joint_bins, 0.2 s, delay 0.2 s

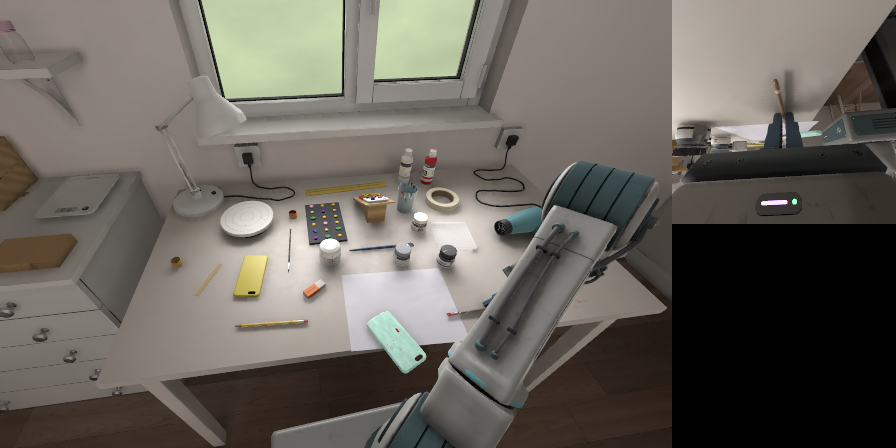R joints 54 48 -10 95 28 82 -166, 334 -322 769, 4 72 -70, -100 5 0, 5. Torso joints 402. Base. Head -11 42. Camera 5 133 1420, 72 -14 -67, -20 -98 0

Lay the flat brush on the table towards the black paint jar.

128 128 128 128 128 128 128 1 128 128 128 128 128 128
